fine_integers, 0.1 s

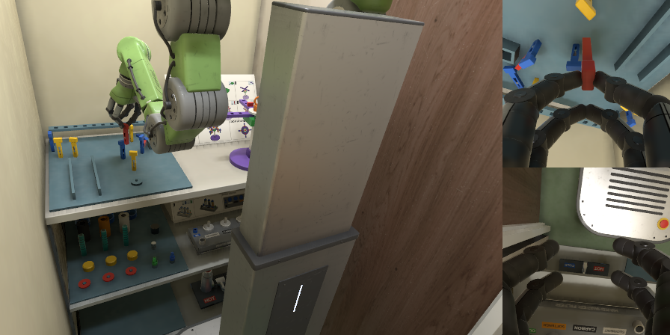R 215 -185 665, -21 0 -98, -17 99 3, 50, tips 18 -33 147, 18 33 147, -18 33 147, -18 -33 147. L 531 271 1021, 32 15 -94, -43 90 0, 5, tips 19 12 146, 18 -10 146, -18 -5 145, -18 5 145. Base. Camera -535 403 1469, 74 -46 -49, -46 -88 13
21498,-18542,66488,2521,-29202,-223,4991,1807,-3270,14671,1842,3321,14669,-1842,3323,14662,-1842,-3302,14676,53123,27116,102140,-6140,27234,1039,527,1854,1173,14581,1842,-954,14591,-1842,-471,14471,-1842,470,14492,0,0,0

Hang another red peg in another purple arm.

21497,-18561,66492,2522,-29215,-223,5018,1803,-3272,14674,1842,3295,14664,-1842,3303,14660,-1842,-3386,14650,51508,21412,104145,-2841,27774,488,0,1853,-1368,13126,1842,2738,12133,-1842,2848,12086,-1842,-2855,12100,-15,12,1
